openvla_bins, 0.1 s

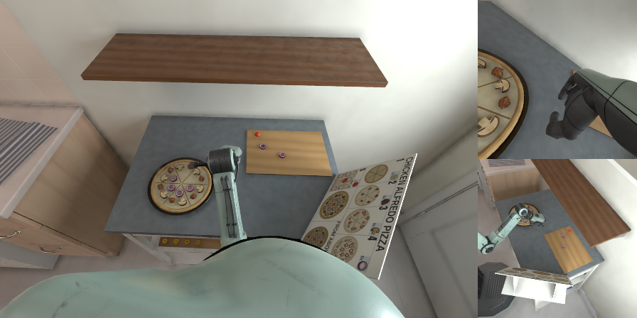R -48 43 853, 0 60 80, 17 -79 59, 20, tips 22 29 129, 23 84 130, 8 52 89, -13 49 79. Base. Head 26 54. Camera 772, 0 -59 -81

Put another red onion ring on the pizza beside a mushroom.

145 122 132 128 128 128 45 128 128 128 128 128 128 128 128 128 128 128 128 128 128 128 128 128
